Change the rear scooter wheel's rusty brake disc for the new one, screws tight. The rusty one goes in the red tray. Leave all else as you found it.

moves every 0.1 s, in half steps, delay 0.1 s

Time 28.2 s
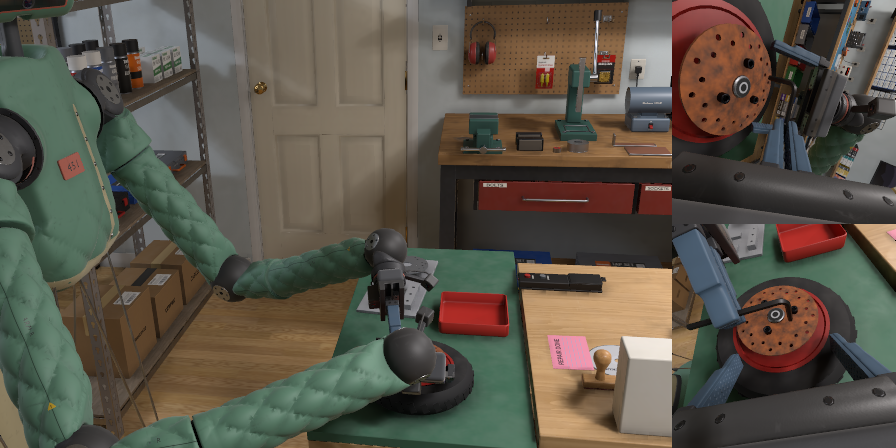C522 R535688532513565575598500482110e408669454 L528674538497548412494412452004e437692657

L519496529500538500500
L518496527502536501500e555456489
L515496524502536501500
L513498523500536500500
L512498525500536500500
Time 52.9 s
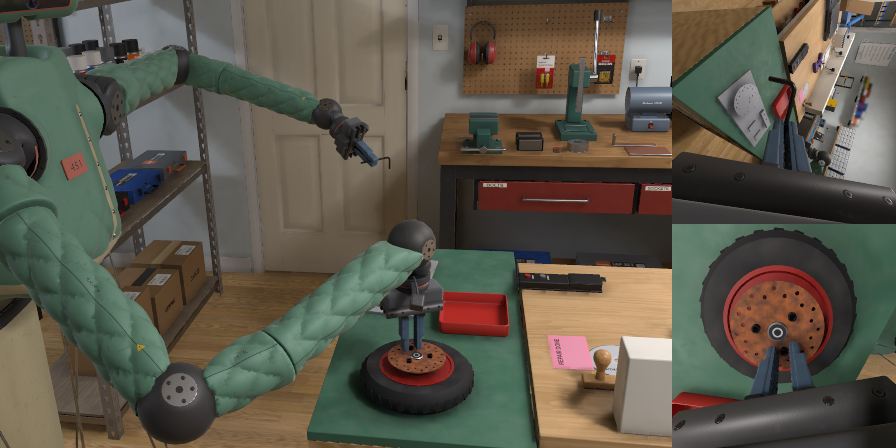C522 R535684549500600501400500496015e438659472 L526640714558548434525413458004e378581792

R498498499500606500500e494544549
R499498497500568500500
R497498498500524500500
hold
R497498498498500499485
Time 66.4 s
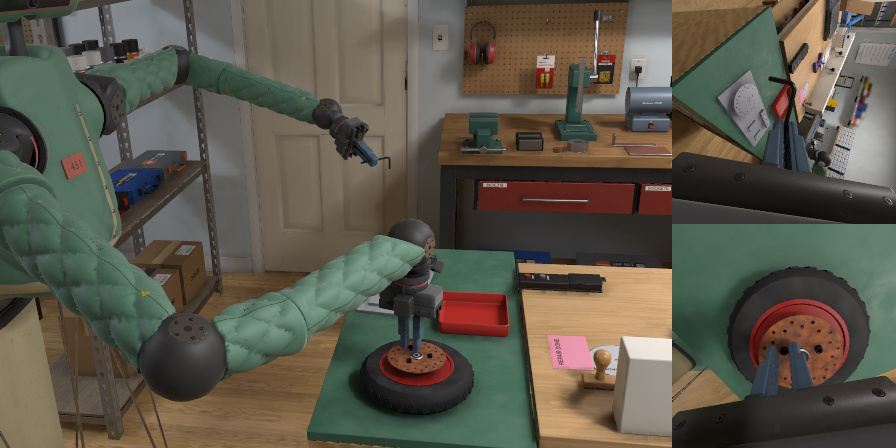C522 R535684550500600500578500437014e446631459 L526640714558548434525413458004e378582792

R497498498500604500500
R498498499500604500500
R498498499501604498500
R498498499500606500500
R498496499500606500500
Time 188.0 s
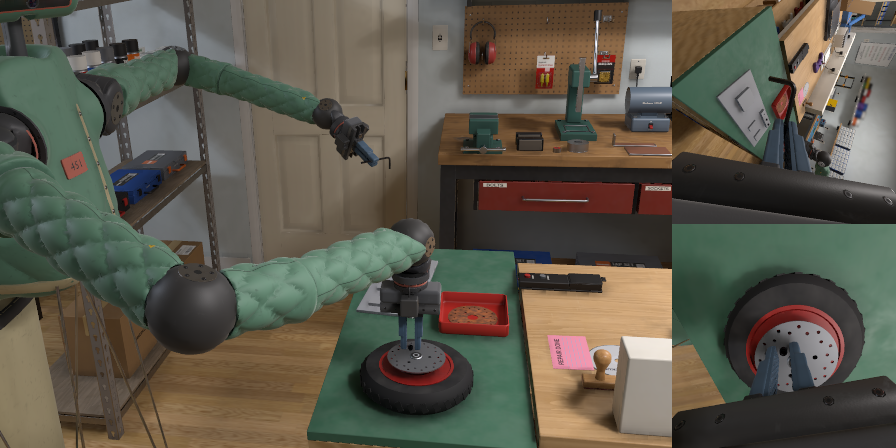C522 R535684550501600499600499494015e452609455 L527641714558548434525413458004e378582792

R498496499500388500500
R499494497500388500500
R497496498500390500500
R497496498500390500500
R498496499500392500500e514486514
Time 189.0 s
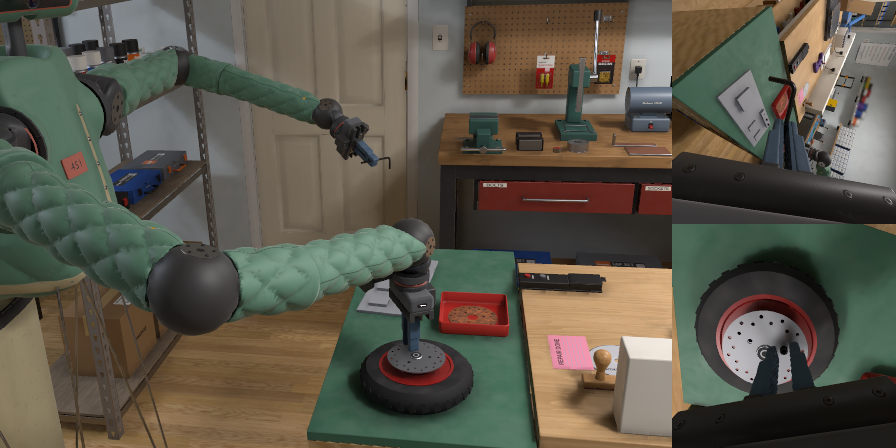C522 R534684550500600500469500595015e453602455 L527641714558548434525413458004e378582792

hold
R498496499500502500485
hold
hold
hold
hold
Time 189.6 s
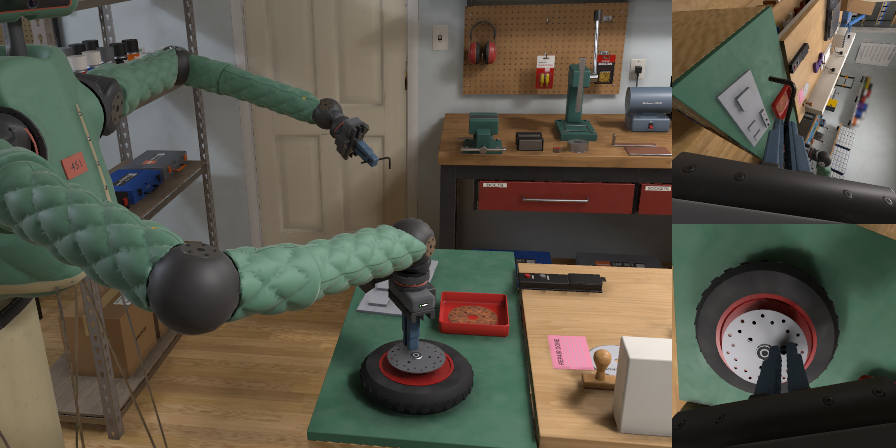C522 R535684550500600500468500595008e453602455 L527641714558548434525413458004e378582792

hold
R497498498500524500500
R497498498500568500500
R497498498500600500500
R498498499500610500500
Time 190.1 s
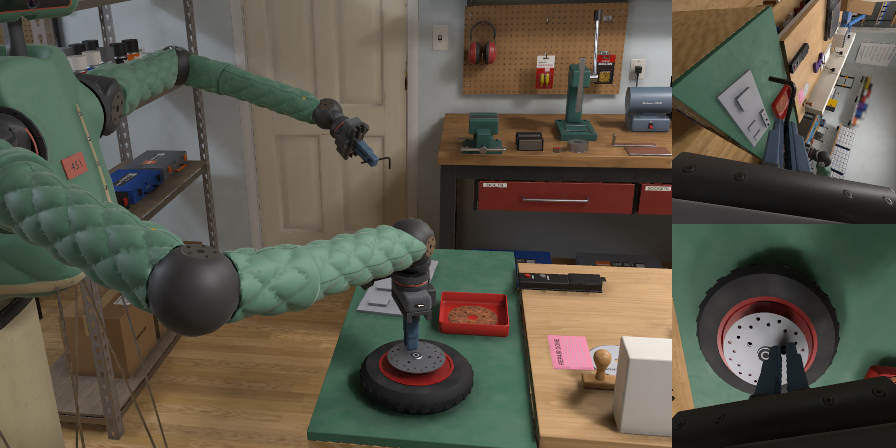C522 R535684550500600500491500600008e453602455 L527641714558548434525413458004e378582792

R498498499500610500500e505512511
R498498499501610498500
R498498499501612498500
R498498499501612498500
R498498499500610500500
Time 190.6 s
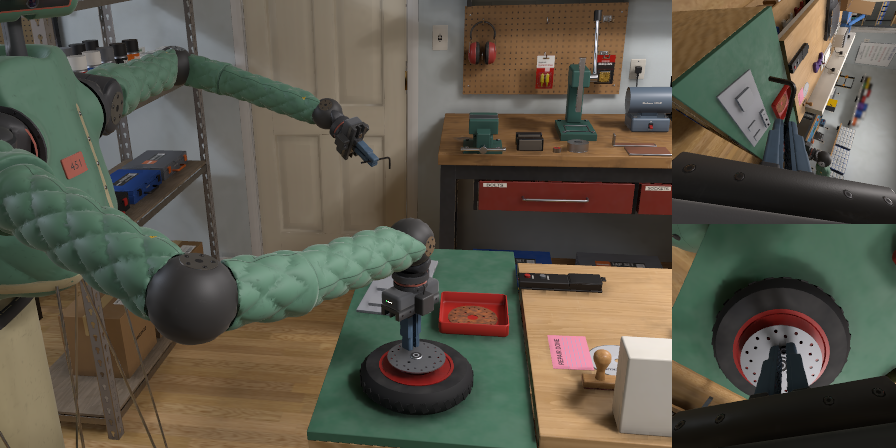C522 R535684550500600500582500558008e452606455 L527640714558548434525413458004e378582792

R498498499500610500500
R498498499501612498500
R498498499501610498500e503516509
R498498499501612498500
R498498499501610498500
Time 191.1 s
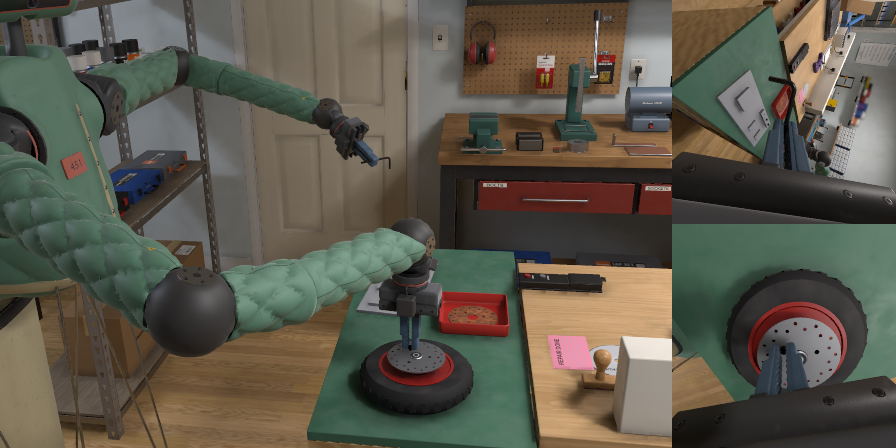C522 R534684550500600499591500459008e451610455 L526641714558548434525413458004e378582792

R498498499501610498500
R498498499501610498500
R498498499501610498500
R498498499500612500500e504520515
R499498497500612500500 Le496524499
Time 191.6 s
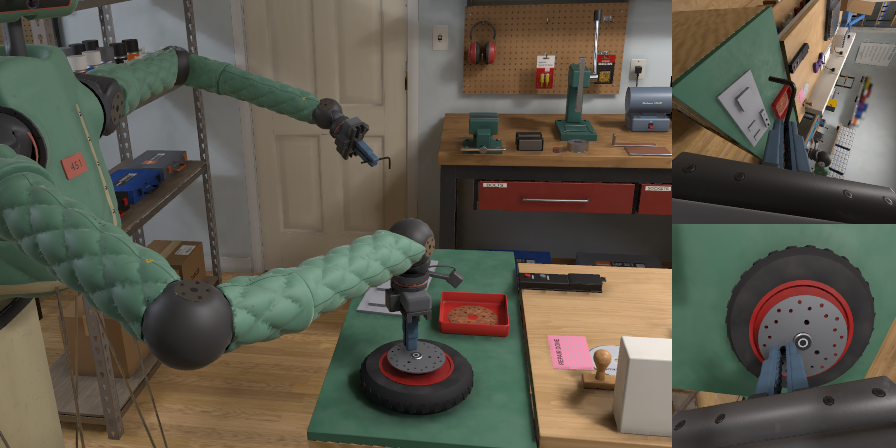C522 R534684550500600500511500401008e450615455 L527641714558548434525413458004e378582792

R499498497501608498500
R499498497501610498500
R499498497500612500500
R499498497500610500500
R499498497500608500500e503522514
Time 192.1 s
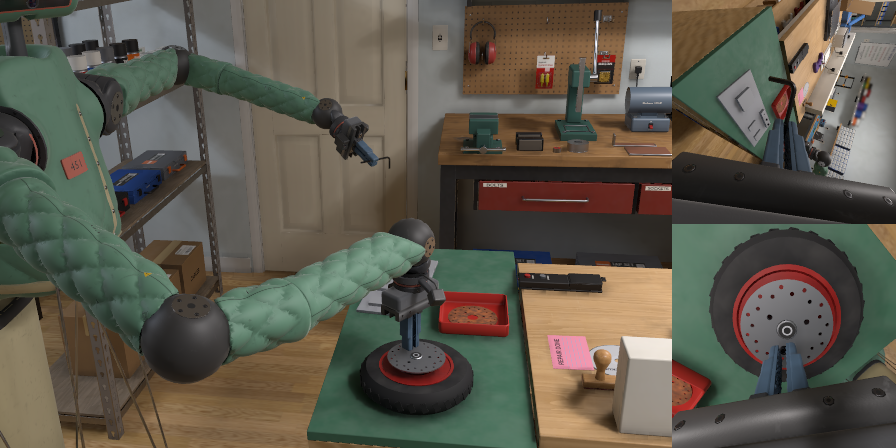C522 R534684550500600500418500442008e449621456 L526640714558548434525413458004e378581792

R499498497500608500500
R499498497500610500500
R499498497501586498500
R499498497501544498500
hold
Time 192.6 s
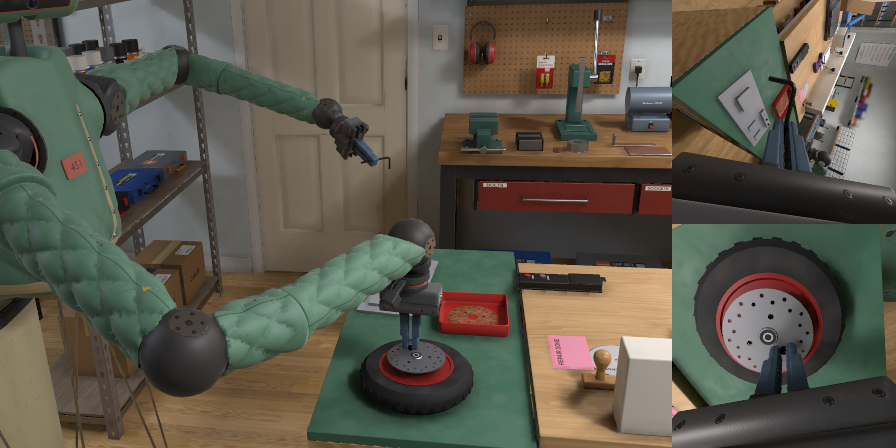C522 R534684550500600501406500534008e447627457 L526640714558548434525413458004e378581792

hold
R499498497498500499510
R499498497498500499507
R499498497500498500500
hold
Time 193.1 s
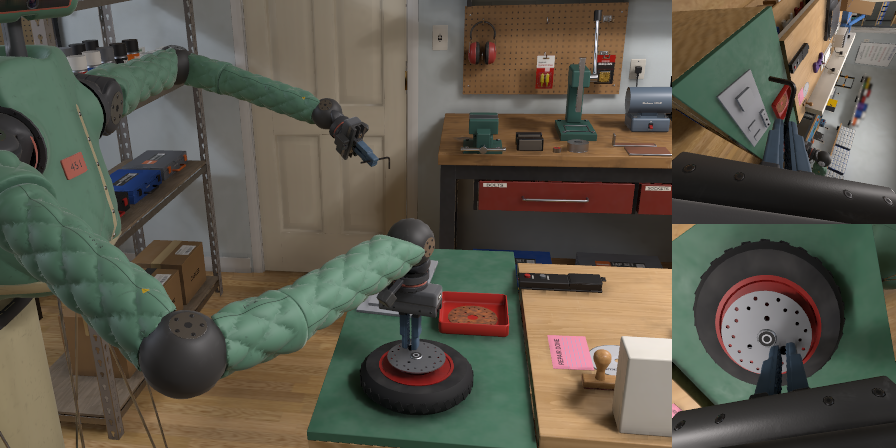C522 R535684550500600500408500539008e447627457 L526640714558548434525413458004e378581792

R496496499500492500500
R496496499500454500500
R497496498500412500500
R498496499500392500500e516472506
R498498499501388498500
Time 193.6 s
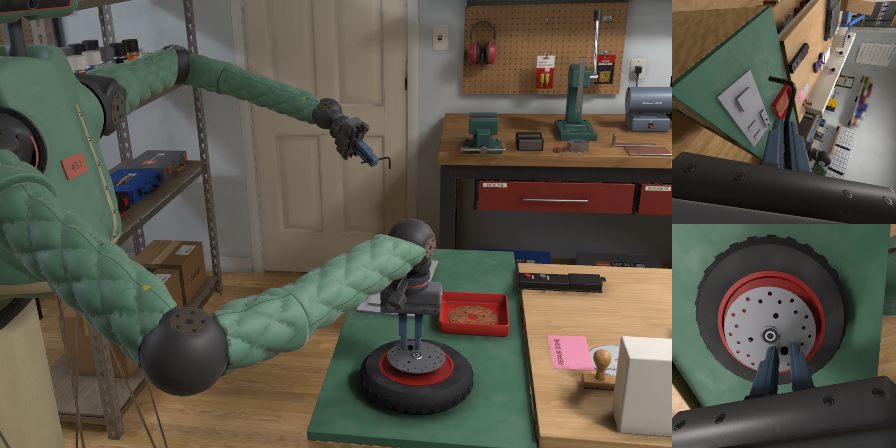C522 R535684550500600500400500506015e448625457 L527640714558548434525413458004e378581792

R498498499501388498500
R497498498498390499500
R497496498498388499500
R497496498500388500500
R497498498500388500500
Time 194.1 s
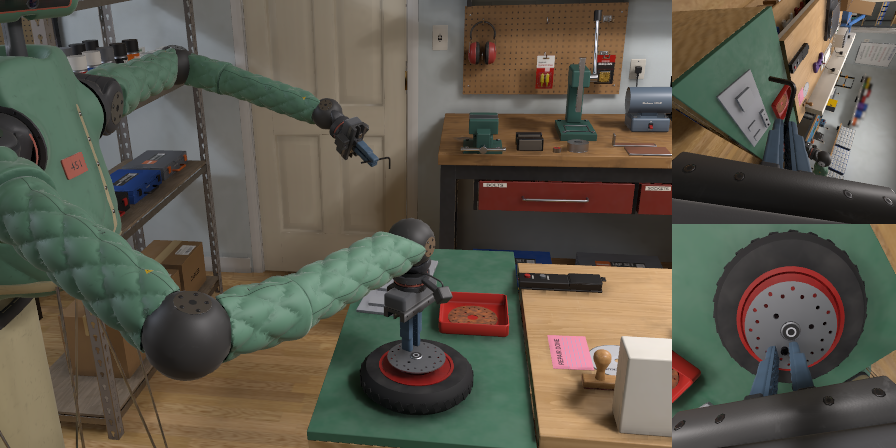C522 R535684550500600500445500417015e449618456 L526641714558548434525413458004e378581792

R499496497500390500500
R498496499500390500500e513480509
R497498498500390500500
R497496498500390500500
R497498498500388500500
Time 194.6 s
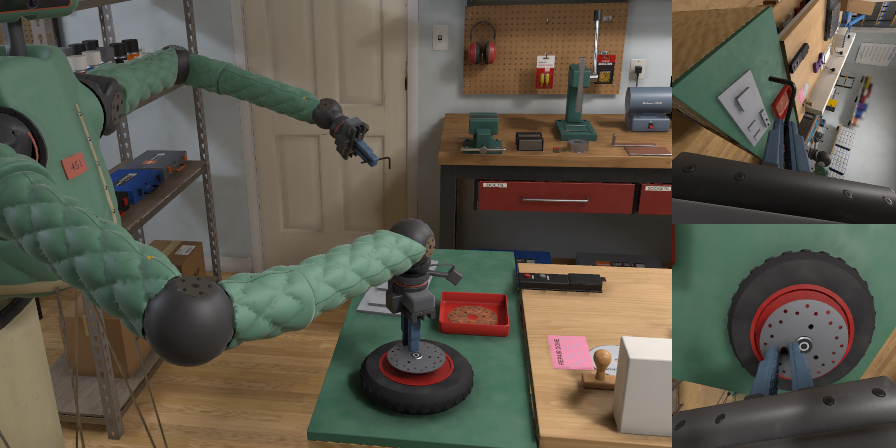C522 R535684550500600500544500410015e451613455 L527641714558548434525413458004e378581792

R498496499500390500500
R499496497500390500500
R498496499500392500500
R497498498500390500500e512484511
R497498498500388500500
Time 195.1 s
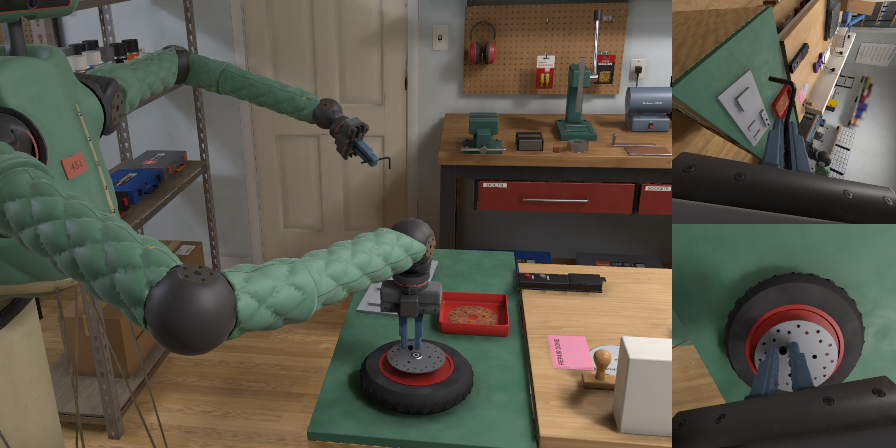C522 R535684550500600500600500504015e452607455 L527641714558548434525413458004e378581792

R499496497500388500500
R497498498500390500500
R498496499500388500500
R498496499500390500500
R498498499500388500500
